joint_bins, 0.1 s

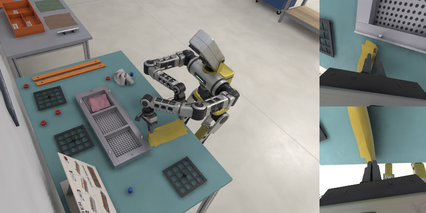R joints 89 8 -83 108 88 -78 100, 316 112 78, 0 33 -94, 0 -94 -33, 2. L joints 100 9 -102 61 -88 101 -130, 541 109 76, -1 33 -94, 1 -94 -33, 10. Torso joints 348. Base. Camera 1080 845 1267, -43 -54 -73, -84 54 9

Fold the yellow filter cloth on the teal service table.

124 134 127 134 124 132 127 6 126 122 126 123 127 128 129 14 128 128 128 128
